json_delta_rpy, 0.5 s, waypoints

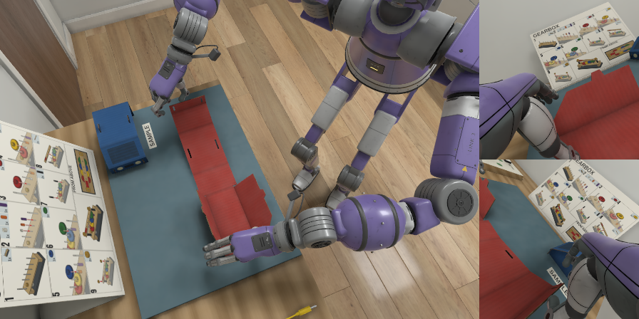R 480 -378 903, 11 -1 -99, 99 -6 11, 34, tips 17 13 109, 15 81 110, 6 43 74, -10 40 66. L 674 -34 846, 22 -43 -87, -77 48 -43, 93, tips 16 2 124, 21 -106 124, 4 -106 125, -13 -107 122. Base. Camera 825 125 1671, -37 -30 -88, -60 80 -2

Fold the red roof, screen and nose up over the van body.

{"right": {"position": {"x": 28.0, "y": 46.0, "z": 90.0}, "rotation": {"roll": 8.0, "pitch": -3.0, "yaw": -5.7}, "grip": 0.36, "thumb": {"thumb_x": 0.7, "thumb_y": 0.3, "thumb_z": 0.0}, "index": {"index_x": -0.2, "index_y": 0.0, "index_z": 0.4}, "middle": {"middle_x": 0.0, "middle_y": 0.1, "middle_z": 0.4}, "ring": {"ring_x": 0.0, "ring_y": 0.0, "ring_z": 0.1}}, "left": {"position": {"x": 1.0, "y": -1.4, "z": -14.3}, "rotation": {"roll": -0.5, "pitch": -0.6, "yaw": 0.1}, "grip": 1.00, "thumb": {"thumb_x": -0.8, "thumb_y": 4.9, "thumb_z": -0.8}}}
